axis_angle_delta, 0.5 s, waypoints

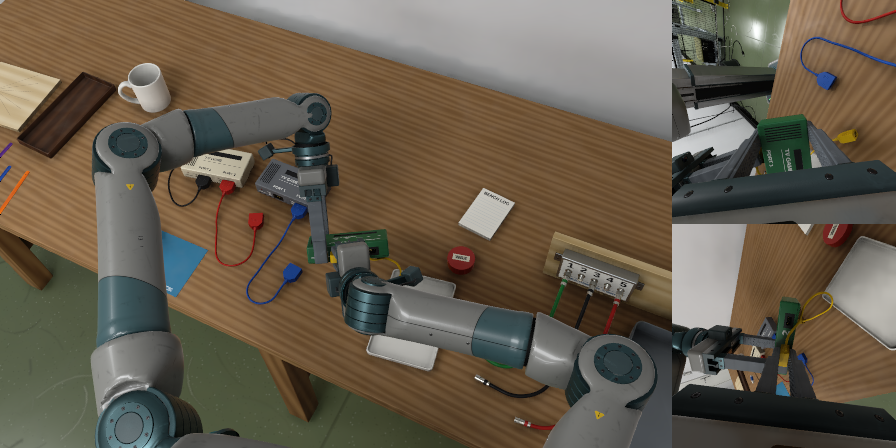R 511 306 973, 41 63 -66, -51 -44 -74, 16. L 521 361 934, -51 -44 -74, 56 49 -67, 77. Camera 68 -187 2090, 37 41 -84, 62 -78 -10

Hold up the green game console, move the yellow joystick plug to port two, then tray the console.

right position: -0.4 -0.4 0.6; gripper: 0.0
left position: 0.3 0.2 -0.3; rotation: 0.67 -0.23 0.70 0.9; gripper: 6.7
